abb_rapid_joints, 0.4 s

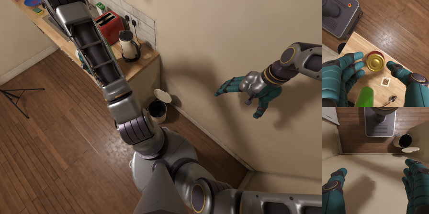R joints -27 17 -8 118 -21 54 -57, 525 -83 1226, 0 0 -100, 0 100 0, 202, tips 0 -119 232, 37 116 235, 0 116 235, -37 116 235. L joints 62 29 -21 92 -1 48 -133, 134 851 993, -14 -11 -98, -57 82 -1, 81, tips 0 55 232, 37 -54 235, 0 -54 235, -37 -54 235. Torso joints 213. Camera 15 43 1889, 26 24 -93, 68 -73 0
T_ROB_R: MoveAbsJ [-26.8,16.7,-7.8,117.8,-20.6,54.2,-57.5], vmax, fine, tool0;
T_ROB_R: g_MoveTo 201.7;
T_ROB_R: Set_thumb [0.0,-119.1,232.1];
T_ROB_R: Set_index [36.8,116.4,234.7];
T_ROB_R: Set_middle [0.0,116.4,234.7];
T_ROB_R: Set_ring [-36.8,116.4,234.7];
T_ROB_L: MoveAbsJ [62.1,29.5,-20.7,91.6,-0.9,48.2,-132.8], vmax, fine, tool0;
T_ROB_L: g_MoveTo 80.5;
T_ROB_L: Set_thumb [0.0,55.1,231.7];
T_ROB_L: Set_index [36.8,-53.8,234.7];
T_ROB_L: Set_middle [0.0,-53.7,234.7];
T_ROB_L: Set_ring [-36.8,-53.7,234.7];
Set_torso [213.4];

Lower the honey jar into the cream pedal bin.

T_ROB_R: Set_thumb [0.0,-119.0,232.1];
T_ROB_R: Set_index [36.8,116.3,234.7];
T_ROB_R: Set_middle [0.0,116.3,234.7];
T_ROB_R: Set_ring [-36.8,116.3,234.7];
T_ROB_L: MoveAbsJ [62.6,30.7,-20.3,92.0,-0.6,46.1,-132.9], vmax, fine, tool0;
T_ROB_L: g_MoveTo 83.5;
T_ROB_L: Set_thumb [0.0,57.1,231.5];
T_ROB_L: Set_index [36.9,-54.8,235.2];
T_ROB_L: Set_middle [0.0,-54.8,235.2];
T_ROB_L: Set_ring [-36.9,-54.8,235.2];
